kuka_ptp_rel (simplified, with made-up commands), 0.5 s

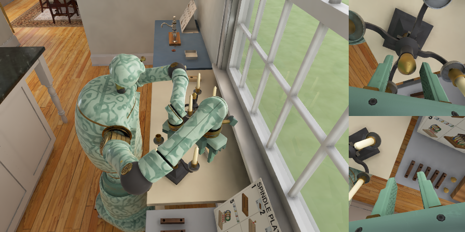R joints 155 57 -111 92 -123 151 -62, 433 -359 392, 0 0 -100, 58 -82 0, 34. L joints 122 -14 -90 86 -102 105 -56, 339 -153 214, 0 0 -100, 84 -55 0, 44. Torso joints 262. Base. Camera 295 -838 1023, 4 74 -68, 100 -5 0

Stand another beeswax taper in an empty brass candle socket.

L: PTP_REL {A1 7.72, A2 1.15, A3 3.54, A4 -4.79, A5 4.22, A6 6.49, A7 -7.24}
